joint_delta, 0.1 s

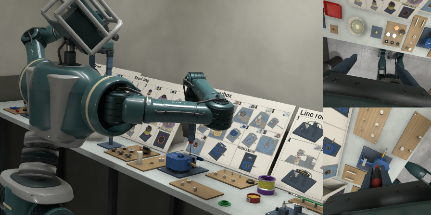R joints 86 38 -77 102 -91 100 -65, 453 -145 938, 0 0 -100, -78 -63 0, 20. L joints 144 62 -106 113 -54 109 -126, 330 276 1131, 0 0 -100, 0 -100 0, 110. Torso joints 330. Base. Camera -811 -1435 1416, 64 74 -20, 76 -64 5

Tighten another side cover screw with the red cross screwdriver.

R501501496500501497209480 L499501499502499498500500 T501
